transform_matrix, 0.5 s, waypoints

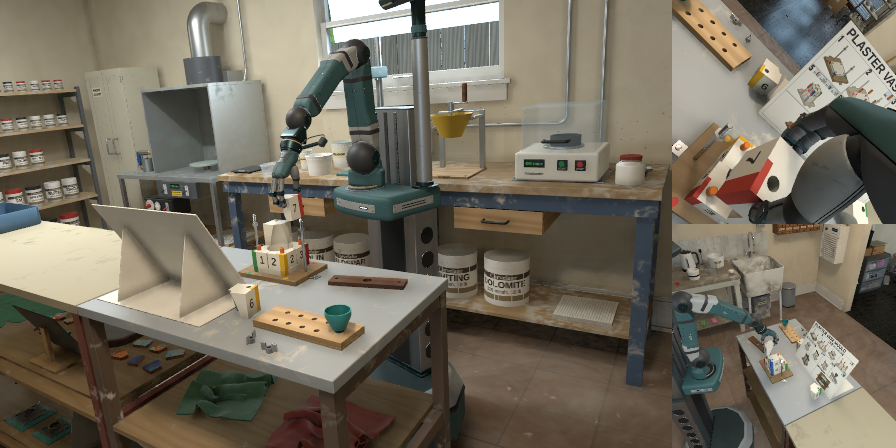R 444 129 1038, -9 -6 -99, 94 33 -11, 52, tips 15 13 124, 24 80 125, 7 80 125. Base. Camera 1182 1421 1346, -55 -79 -26, -81 59 -8
matrix: -0.335 0.938 -0.092 0.444 0.942 0.330 -0.065 0.129 -0.030 -0.109 -0.994 1.038; gripper: 0.052; thumb: 0.015 0.013 0.124; index: 0.024 0.080 0.125; middle: 0.007 0.080 0.125
base: 0.000 0.000 0.000

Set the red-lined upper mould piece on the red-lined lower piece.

matrix: -0.356 0.930 -0.090 0.442 0.934 0.352 -0.059 0.142 -0.023 -0.105 -0.994 1.031; gripper: 0.038; thumb: 0.017 0.039 0.119; index: 0.023 0.068 0.124; middle: 0.006 0.068 0.122
